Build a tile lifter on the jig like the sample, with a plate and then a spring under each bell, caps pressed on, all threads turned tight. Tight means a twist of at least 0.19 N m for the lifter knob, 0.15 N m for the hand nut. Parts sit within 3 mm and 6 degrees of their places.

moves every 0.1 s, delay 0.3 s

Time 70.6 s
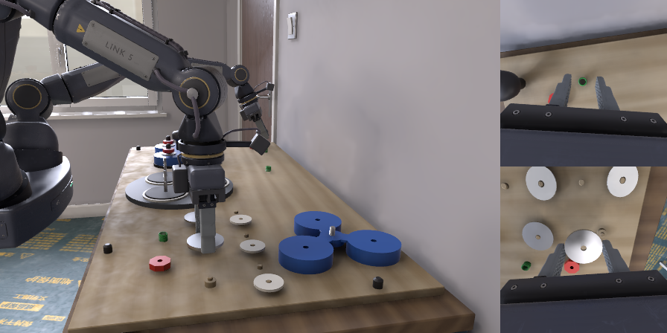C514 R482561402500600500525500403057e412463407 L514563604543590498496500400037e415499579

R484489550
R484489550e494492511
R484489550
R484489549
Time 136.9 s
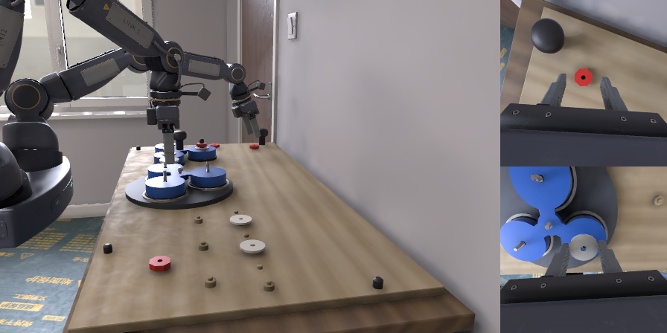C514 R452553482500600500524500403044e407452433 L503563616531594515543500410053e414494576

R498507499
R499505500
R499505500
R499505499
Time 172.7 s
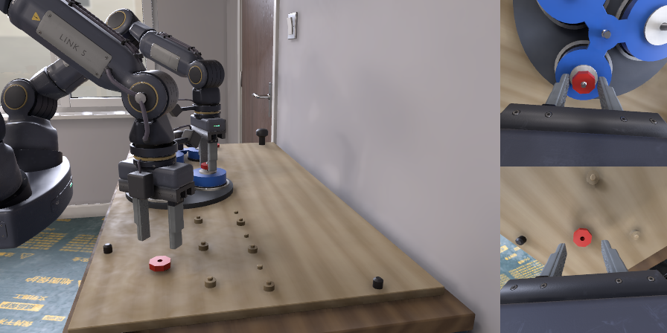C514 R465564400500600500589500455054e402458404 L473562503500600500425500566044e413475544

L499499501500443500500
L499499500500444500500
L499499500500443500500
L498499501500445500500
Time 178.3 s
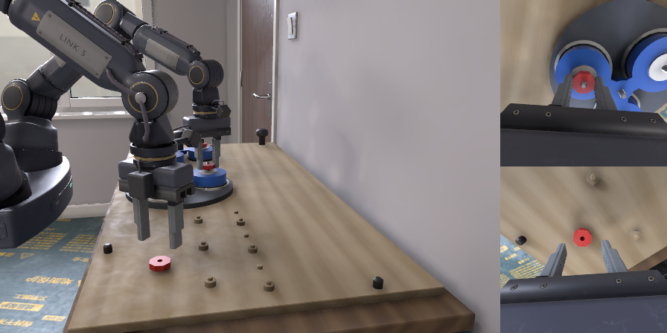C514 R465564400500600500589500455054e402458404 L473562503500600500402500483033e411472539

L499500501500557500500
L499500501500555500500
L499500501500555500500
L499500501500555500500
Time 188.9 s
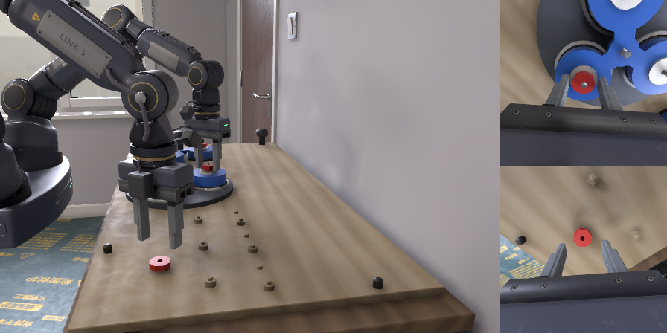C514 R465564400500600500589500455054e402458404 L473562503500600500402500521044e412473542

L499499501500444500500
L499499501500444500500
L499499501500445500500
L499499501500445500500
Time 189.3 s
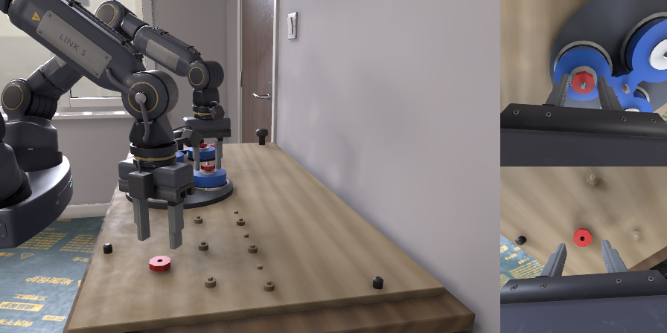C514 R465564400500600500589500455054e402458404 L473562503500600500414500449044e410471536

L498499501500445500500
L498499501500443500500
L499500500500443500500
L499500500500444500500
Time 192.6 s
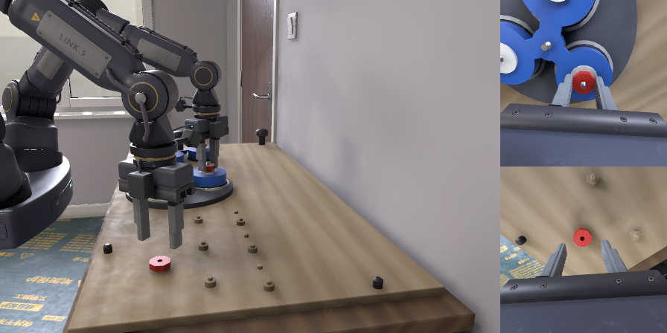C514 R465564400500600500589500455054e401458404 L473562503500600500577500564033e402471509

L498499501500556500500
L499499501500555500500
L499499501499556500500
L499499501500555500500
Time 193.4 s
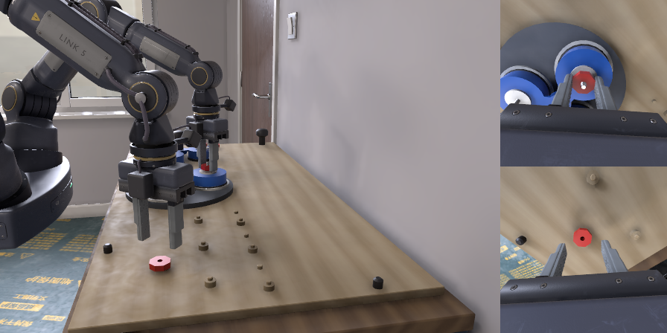C514 R465564400500600500589500455054e401458404 L473562503500600500555500416033e406469524

L499499501500557500500
L499499501500556500500
L499499501500555500500
L499499501500556500500
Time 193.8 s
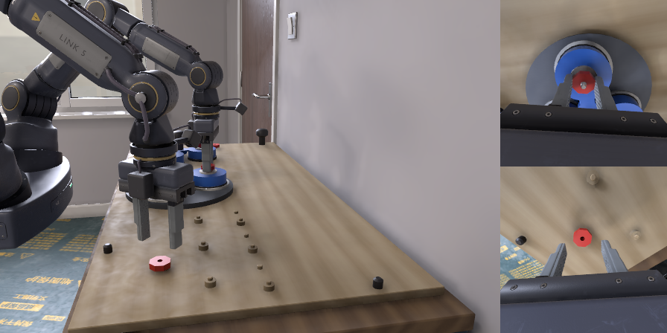C514 R465564400500600500589500455054e401458404 L473563503500600500475500403033e408470531

L499499501500557500500
L499499501500555500500
L499499501500556500500
L499499501500556500500
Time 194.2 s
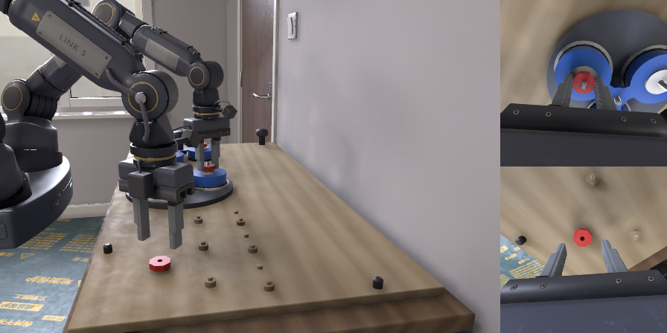C514 R465564400500600500589500455054e401458404 L473563503500600500412500453033e410472537

L498499501500555500500
L498499500500555500500
L498499500500556500500
L499499500500557500500
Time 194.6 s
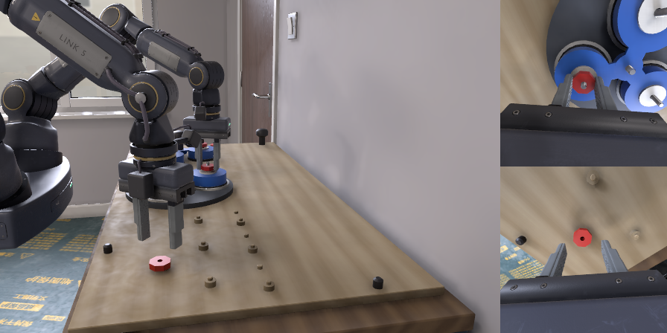C514 R465564400500600500589500455054e401458404 L473563503500600500406500534033e412474543

L499499500500557500500
L499499501500555499500
L498499501500553500500
L498499501500533500500
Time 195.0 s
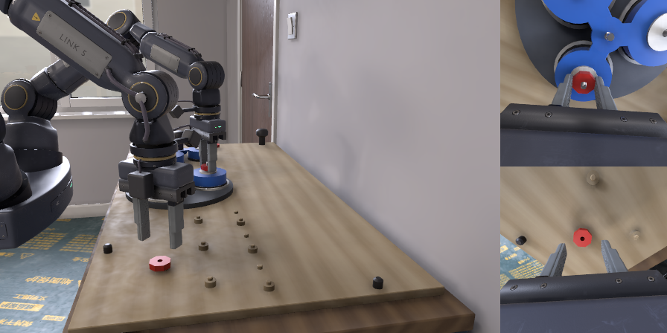C514 R465564400500600500589500455054e401458404 L473563503500600500462500593033e415478548

hold
L499499500500502500500
hold
hold
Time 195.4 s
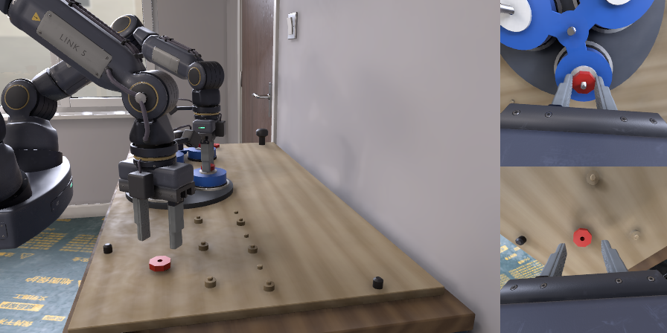C514 R465564400500600500589500455054e401458404 L473563503500600500512500599033e416480550

L499499501500500500511
hold
hold
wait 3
L498499500500496500500
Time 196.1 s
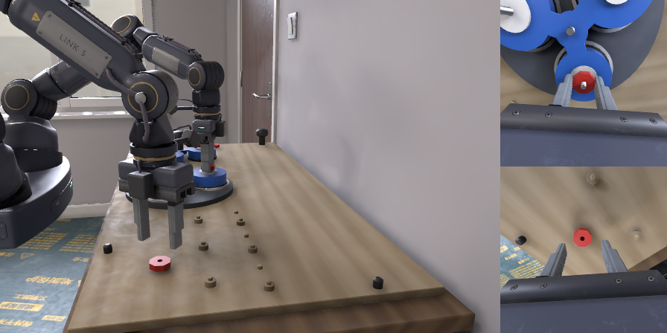C514 R465564400500600500589500455054e401458404 L473563503500600500512500599042e416480550

L498500500500478500500
L499499501500459500500
L499499501500449500500
L499499500500447499500
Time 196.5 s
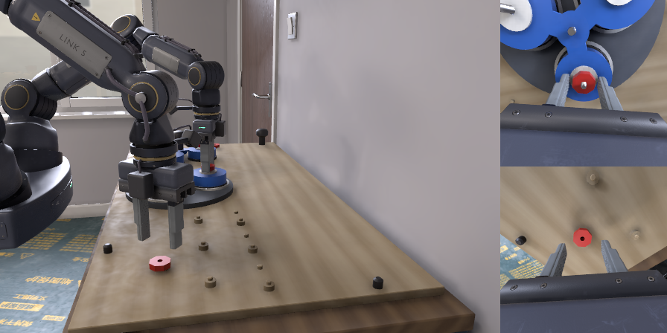C514 R465564400500600500589500455054e401458404 L473563503500600500491500600044e415479549

L499499501500448499500
L499499501500448500500
L499499501500448500500
L499499501500450500500
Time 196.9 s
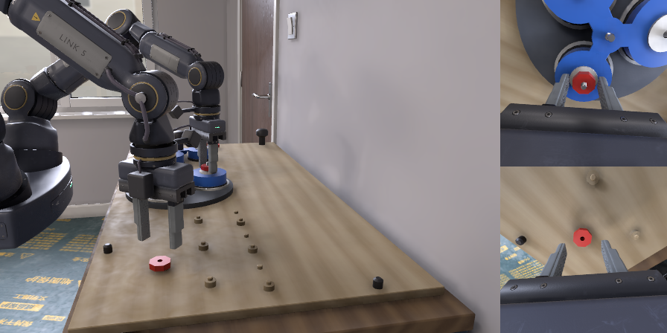C514 R465564400500600500589500455054e401458404 L473563503500600500429500571044e413476545

L498499501500470500500
L499500501500490500500
hold
L499499500500500500460
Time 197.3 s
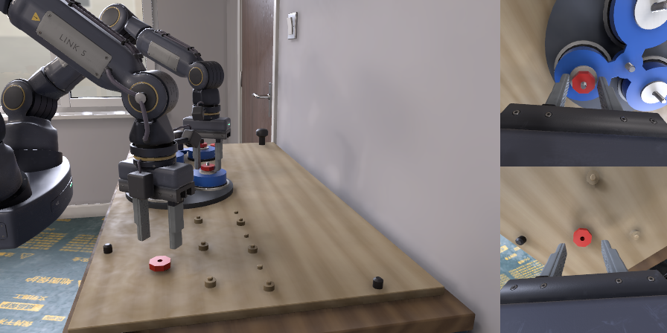C514 R465564400500600500589500455054e401458404 L473563503500600500401500513044e412473541

L498499500500500500460
L499499500500500500460
L499499501
L499499501500501500462
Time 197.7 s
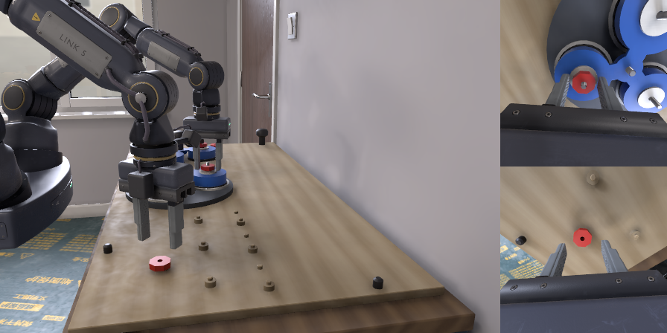C514 R465564400500600500589500455054e401458404 L473563503500600500401500512044e412473541

hold
L499499501499503499500
L499499501500520500500
L499499501500538500500
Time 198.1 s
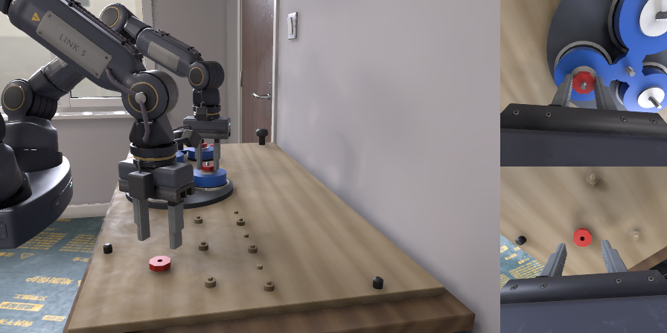C514 R465564400500600500589500455054e401458404 L473563503500600500401500512033e412474541

L499499501500547500500
L499499501500545500500
L499499501500529500500
hold
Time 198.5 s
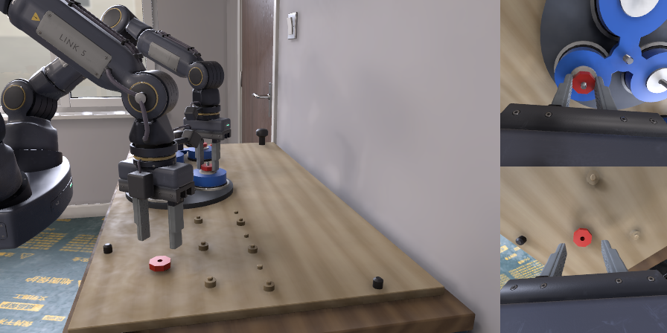C514 R465564400500600500589500455054e401458404 L473563502500600500417500555033e413475544

hold
hold
R498506501500506500500
R498513502500512500500
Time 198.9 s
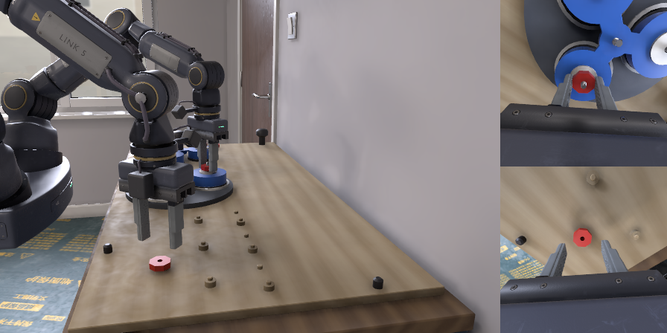C514 R465564400500600500589500455054e401458404 L473563502500600500432499573033e414476545

R498517502500513500500
R498517501500511500500
R499514501500506499500
R499511501500502499460
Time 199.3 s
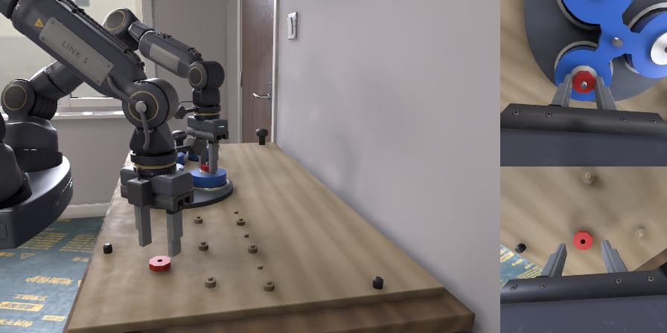C514 R464569400500600500582500443054e404460404 L473563502500600500432499573033e414476545

R498507501500500500460
R499504501500500500460
R499501501500500500460
R499499501499500500463
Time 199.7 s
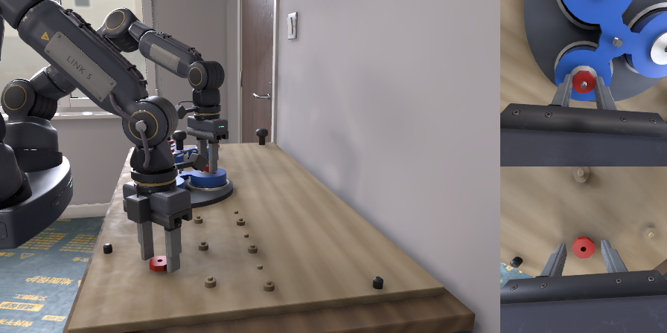C514 R464575400500600500579500439044e407462404 L473563502500600500432499573033e414476545

hold
hold
hold
hold
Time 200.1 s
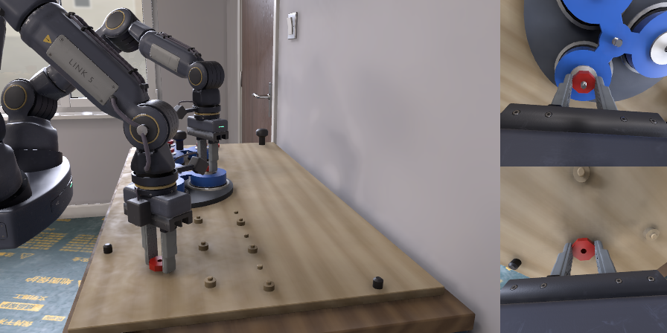C514 R464575400500600500579500439033e407462404 L473563502500600500432499573033e414476545

L499499501500502500511
hold
hold
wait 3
R498494502500499500500 L498494501
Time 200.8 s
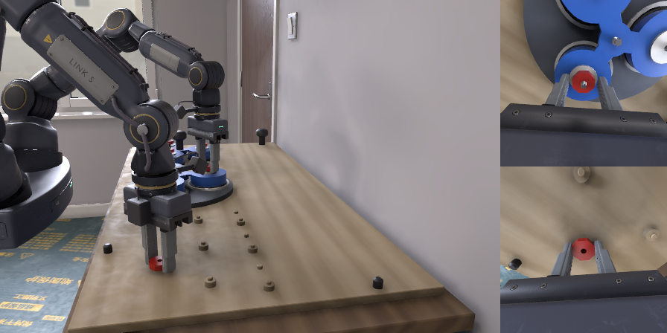C514 R464575400500600500579500439033e407462404 L473562503500600500433499574044e414476545

R498484506500498500500 L498483502499499499500
R496477516500494500500 L498475511499497499509
R493477530500489500500 L497473526500495500500
R492479541500484500500 L497480540500492500500
R491482547500482500500 L497491550500489500500
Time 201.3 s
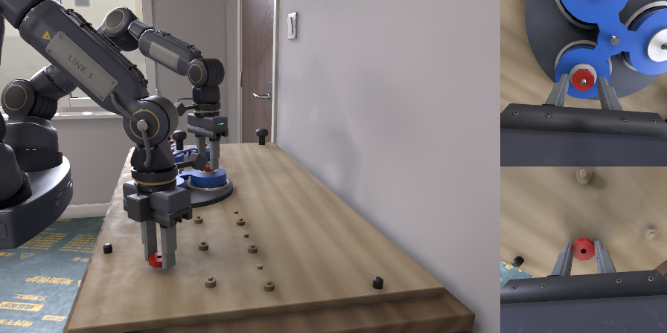C514 R464571402500600500580500441033e404459405 L473558503500600500433500574044e411473547

R490485548500482500500 L496500554500488500500
R490485549501482500500 L497502556500488500500
R490484549500482500500 L496502557500488500500
R491485547500482500500 L496502555500488500500
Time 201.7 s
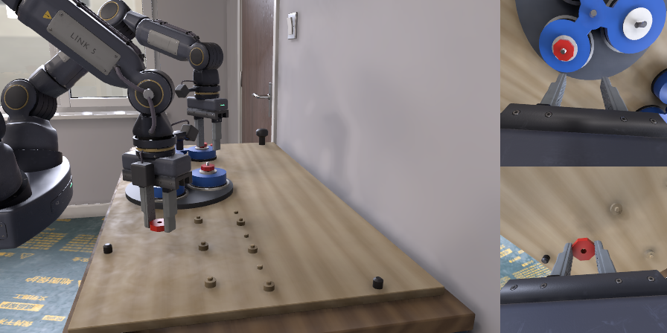C514 R460562422500600500593500464033e400455410 L472552524500600500422500563053e405469558

R491485548500481500500 L496502555500488500500
R490484548501481500500e504499506 L496503556500488500500
R490484548501482500500 L496502556500488500500
R490485547500482500500 L497502554500488500500
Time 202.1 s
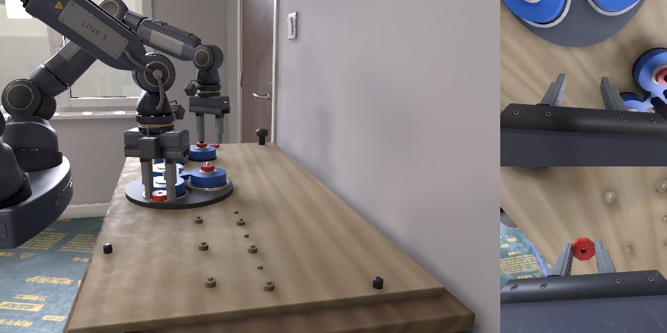C514 R457556440500600499599500488033e398452414 L471553545500600500413500549053e400467568

R490485549500481500500 L497502556501488500500
R491485548500482500500 L496502556501488500500
R491486547500482500500 L496502555500488500500
R491490545500483501500 L496503554500488500500
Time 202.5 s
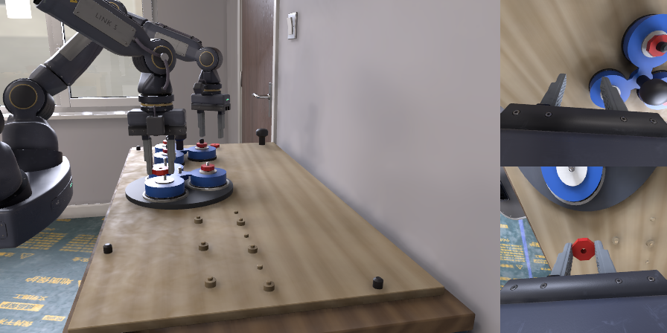C514 R453550461500600500599500516033e401452418 L470554569500600499406500533053e396468576

R493499536501486500500 L496503554500488500500
R495511522501491500500 L497503555500488500500
R497514510501496500500 L497505552501488500500
L497507549501489500500
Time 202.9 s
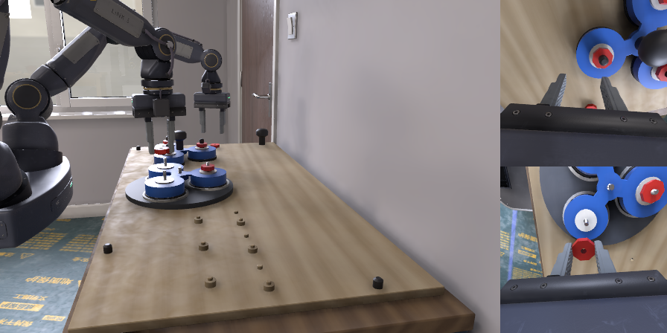C514 R449545481500600499591500541033e407453425 L468556593500600499401500515053e395472584

R499501500 L497512540500491500500
L497517525500494500500
L498516510
L499507502
